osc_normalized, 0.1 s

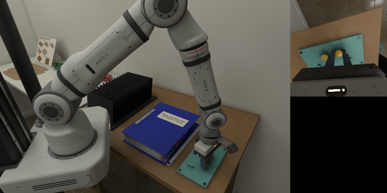R 528 -51 19, -1 0 -100, -84 -54 1, 23. Base. Camera 275 -510 609, 8 87 -49, 99 -14 -8

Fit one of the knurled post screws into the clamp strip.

[-0.001, 0.004, 0.077, 0.000, 0.001, 0.007, 1.00, 0.000, 0.000, 0.000]
